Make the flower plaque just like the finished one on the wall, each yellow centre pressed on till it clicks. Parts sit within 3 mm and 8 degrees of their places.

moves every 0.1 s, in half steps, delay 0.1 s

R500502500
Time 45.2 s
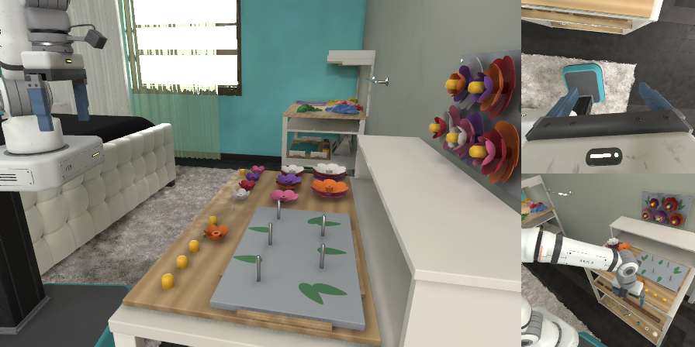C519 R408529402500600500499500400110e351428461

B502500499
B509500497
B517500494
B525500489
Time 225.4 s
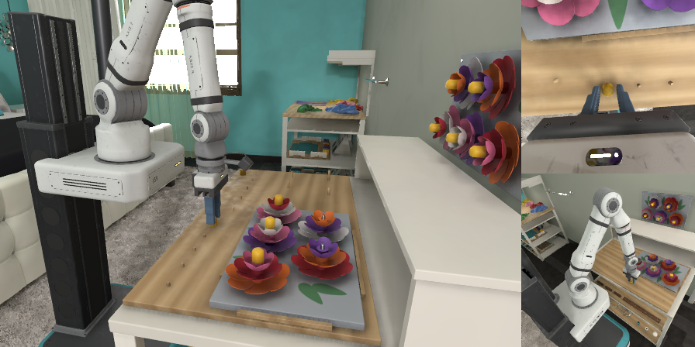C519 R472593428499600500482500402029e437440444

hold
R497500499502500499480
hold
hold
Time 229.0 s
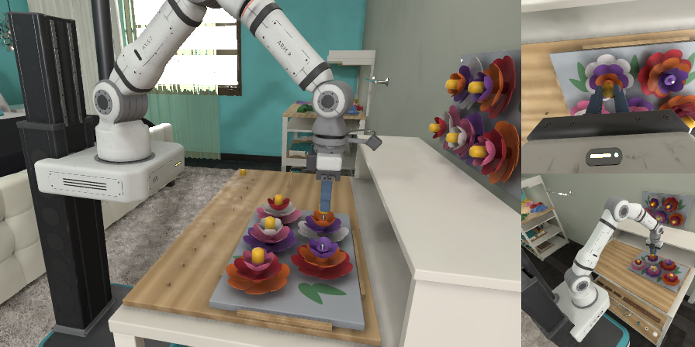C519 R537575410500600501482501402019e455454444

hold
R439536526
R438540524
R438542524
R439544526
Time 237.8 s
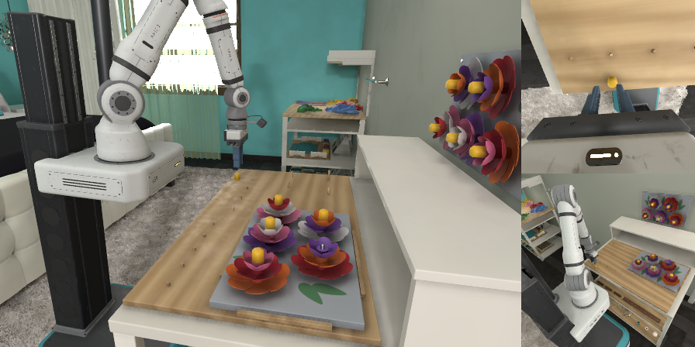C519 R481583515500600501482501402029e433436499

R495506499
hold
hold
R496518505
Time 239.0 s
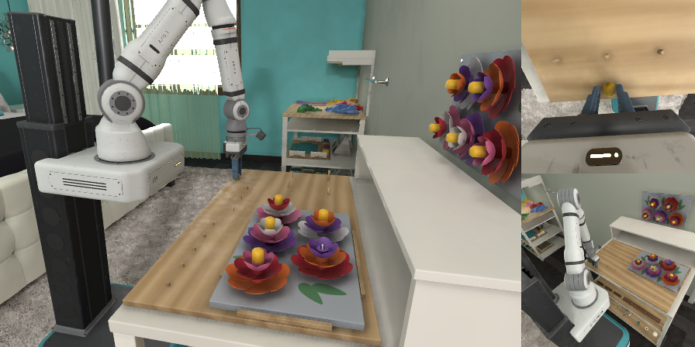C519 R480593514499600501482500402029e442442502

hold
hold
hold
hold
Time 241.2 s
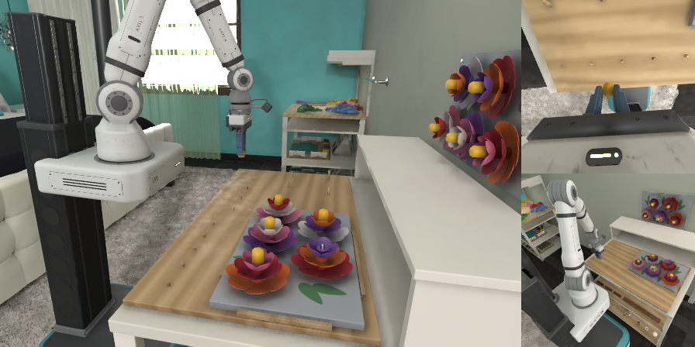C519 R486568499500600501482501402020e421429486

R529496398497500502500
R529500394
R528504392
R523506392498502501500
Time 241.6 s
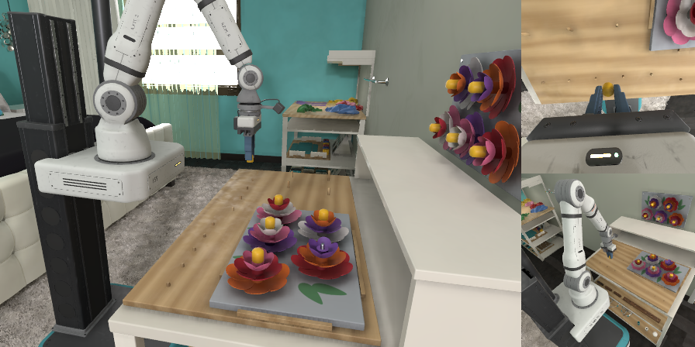C519 R494567477500600500482500402020e423429477

R523506395499502503500
R523508395
R520510394
R518510395500500504500
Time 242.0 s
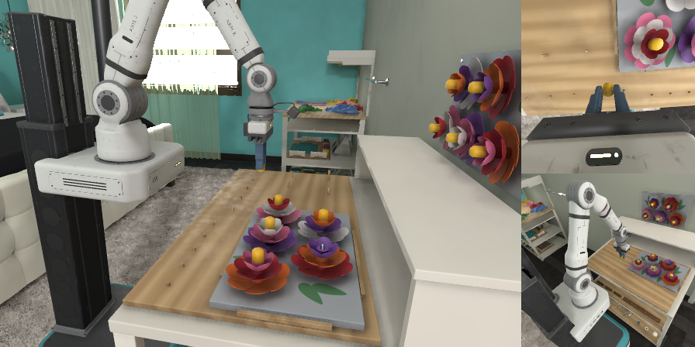C519 R502567455500600501481500402020e428431469

R517510396
R513512398
R511514399
R511516402503500505500
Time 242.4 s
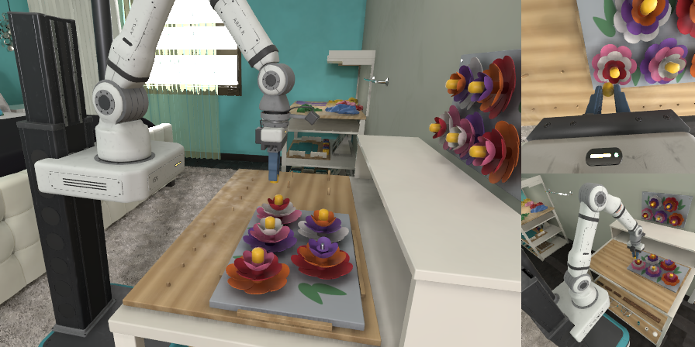C519 R511566432500600500481500402020e434435459

R510520404
R507522408504500507500
R502522411
R500528415505500509500
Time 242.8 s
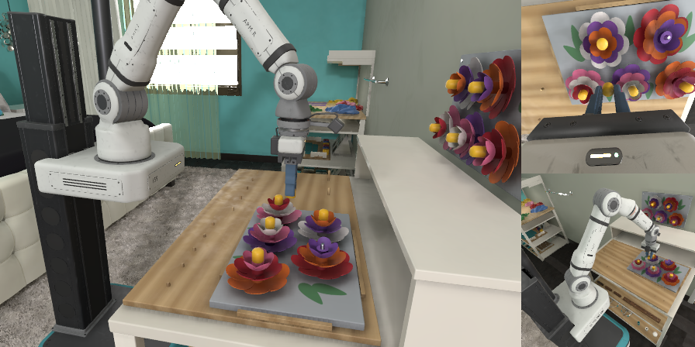C519 R519567410499600501481501402020e441442447

R496536417
R491548424508500509500
R486556435509500511500
R475568464
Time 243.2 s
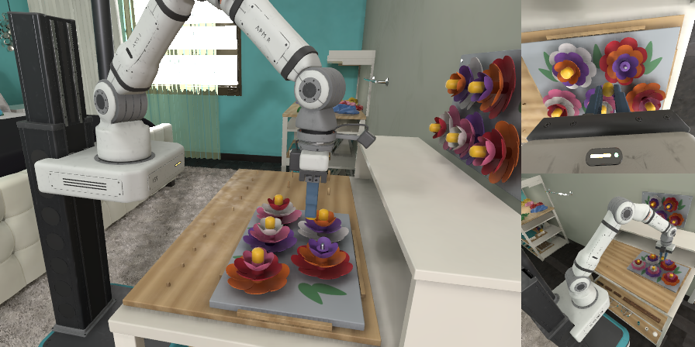C519 R528569387499600501481501402020e448452435

R460576495509500511500
R450564522
hold
hold
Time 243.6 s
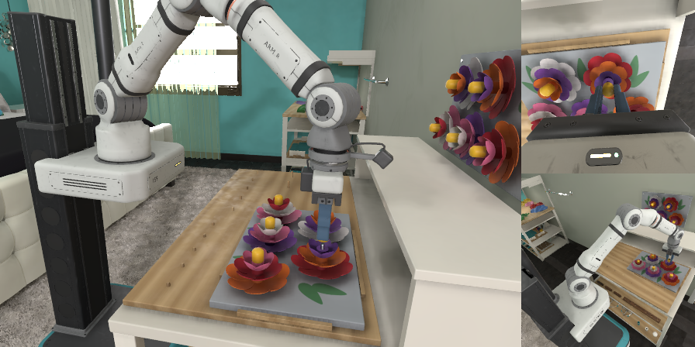C519 R531575379500600500481500402020e452460429

hold
R441542538
R441546538
R441550538
R440552539
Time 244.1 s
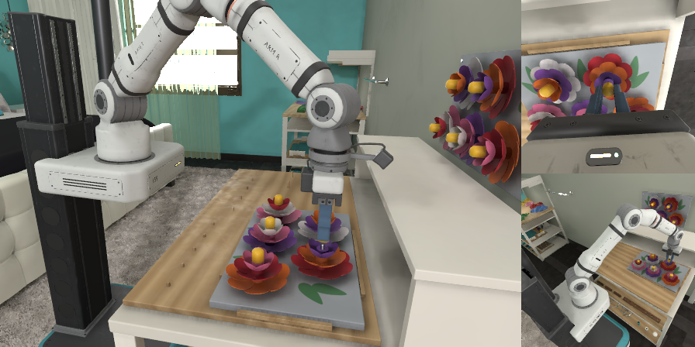C519 R531575379500600500481500402020e453461428

R440552539
R440552539
R440554539
R440554539
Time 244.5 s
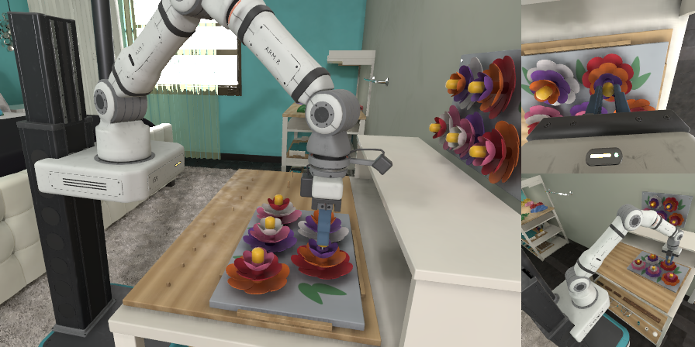C519 R531577379500600500481500402020e453462428

R440552539
R440552539
R440558539
R441542538
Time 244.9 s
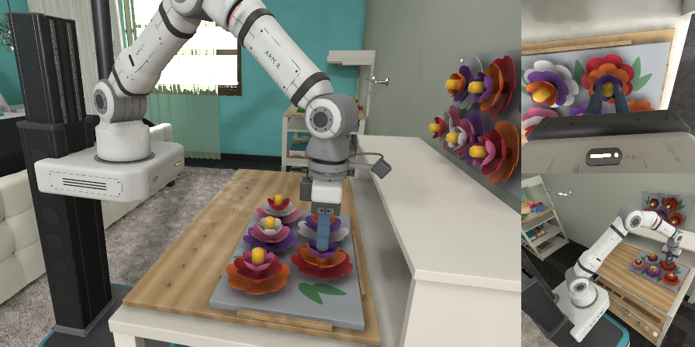C519 R531579379500600500481500402020e454463427

hold
hold
hold
hold
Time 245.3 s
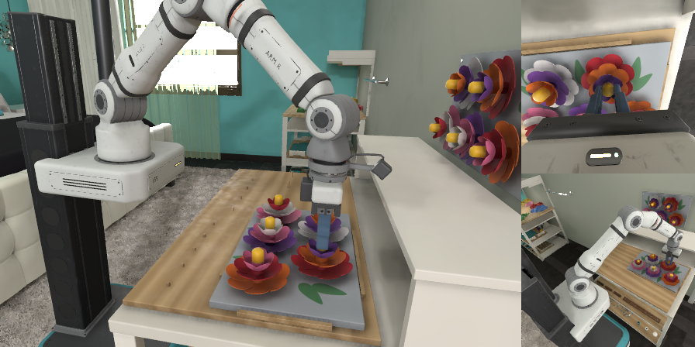C519 R531579379500600500481500402020e454463427

hold
R440540541
R440538541
hold
hold
R440540539
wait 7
R440540539510500513510
R440540539510500513505
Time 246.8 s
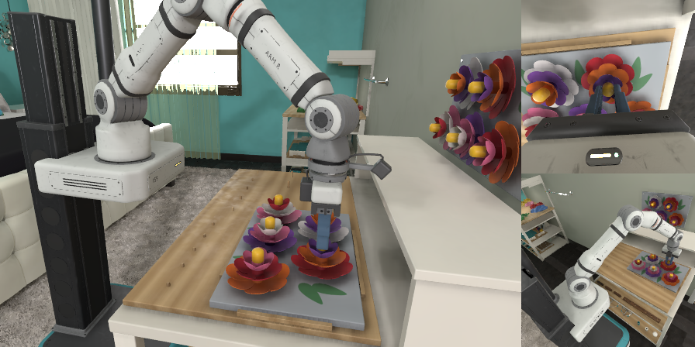C519 R531579379500600500481500402020e454462428

hold
hold
R441536538512500514500
R441518538
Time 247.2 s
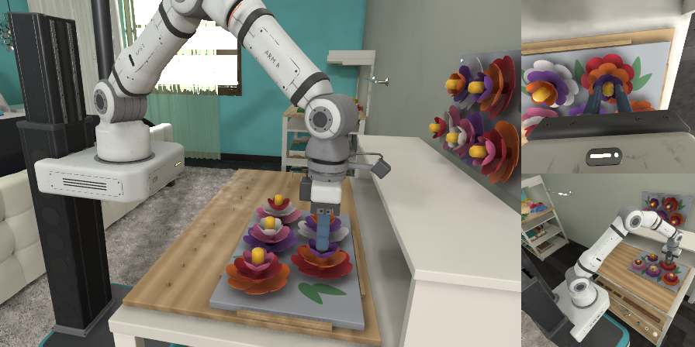C519 R531579379500600499481500402025e454462428

R441494538
R440466539510500513500
R432448539510500513540
R418442538509500511540
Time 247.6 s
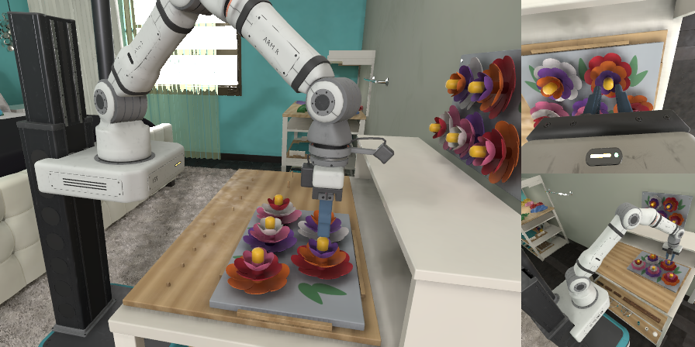C519 R531570379500600500481500402025e451458430

R402448538510500510540
R391458539510500510540
R388470539509500508537
R403484535
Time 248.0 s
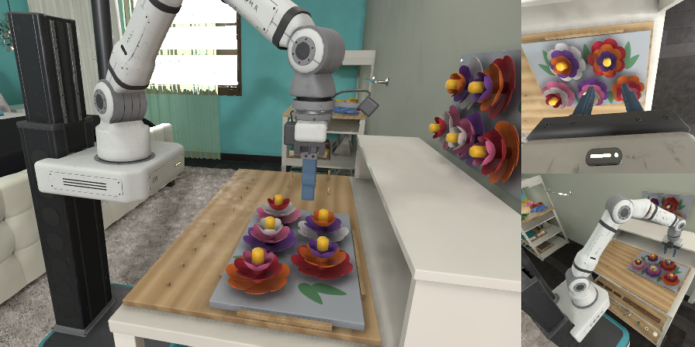C519 R522553381500600500481500402052e440446435

R422498529507500508500
R447512524
R461520520
hold
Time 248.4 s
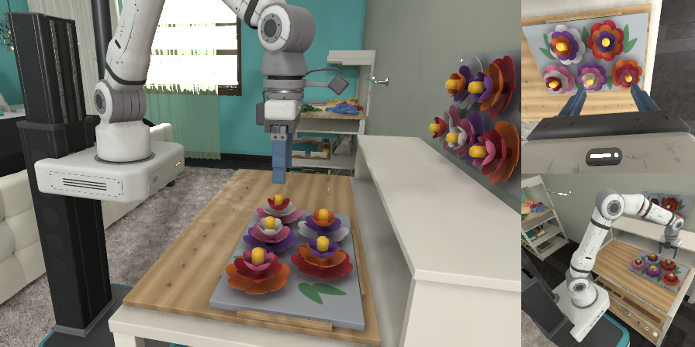C519 R512546383500600500481500402080e432440439

hold
hold
hold
hold
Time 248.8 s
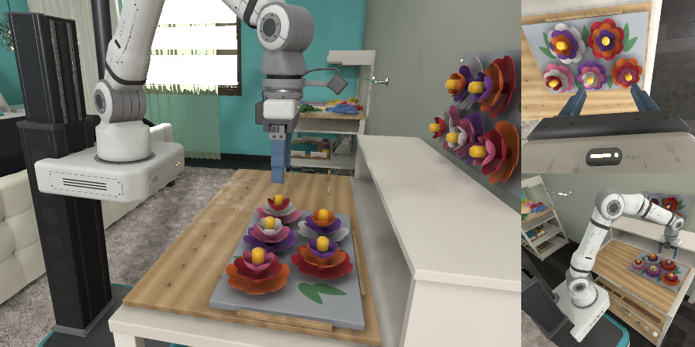C519 R511546383500600500481500402080e432440439

hold
hold
hold
hold
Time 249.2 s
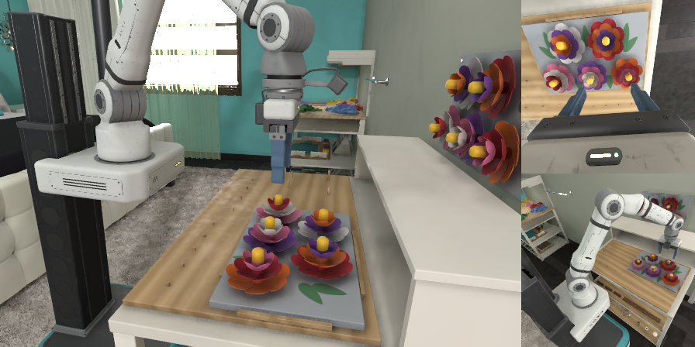C519 R511546383500600500481500402080e432440439

done
